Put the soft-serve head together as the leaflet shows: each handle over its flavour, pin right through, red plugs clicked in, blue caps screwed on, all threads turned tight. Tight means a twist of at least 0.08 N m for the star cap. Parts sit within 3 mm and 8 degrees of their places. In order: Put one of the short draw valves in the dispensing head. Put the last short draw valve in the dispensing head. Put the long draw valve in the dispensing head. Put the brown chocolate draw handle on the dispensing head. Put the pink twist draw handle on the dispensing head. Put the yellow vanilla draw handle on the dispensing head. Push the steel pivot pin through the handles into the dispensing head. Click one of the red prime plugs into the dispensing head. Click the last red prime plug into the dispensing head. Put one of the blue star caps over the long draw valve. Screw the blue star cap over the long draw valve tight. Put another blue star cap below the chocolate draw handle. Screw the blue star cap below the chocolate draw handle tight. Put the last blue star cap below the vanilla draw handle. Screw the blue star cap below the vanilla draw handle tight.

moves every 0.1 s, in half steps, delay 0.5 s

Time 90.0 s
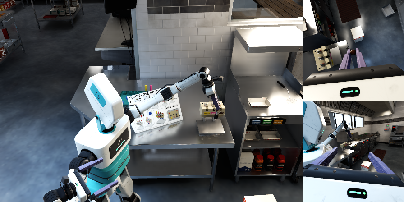C534 R443739459579507561559523422128e383808427 L599754596540591494484500401020e519741623

B553504563
B547503556
L500498500 B540502548
L497496499 B533501539
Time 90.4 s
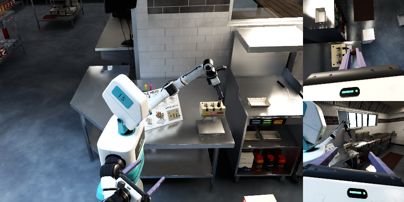C534 R498739460559507580577523441128e441808414 L611754634540591505511500401020e526741637

B526500530
L499498498 B517500520
R495500497 B508500510
L499498496500502500500
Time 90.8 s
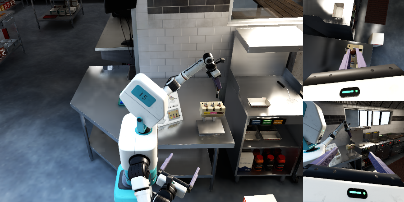C534 R531739469545507589586523455128e490808414 L614755660539591512528500404020e529741650

hold
hold
hold
hold
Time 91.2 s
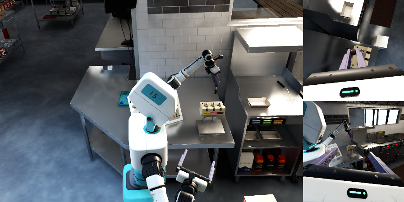C534 R550739476536507593590523463128e514808418 L614755674537591515537500407020e530741655

hold
L501500496
L505508482500492500500
L510516465500484500500
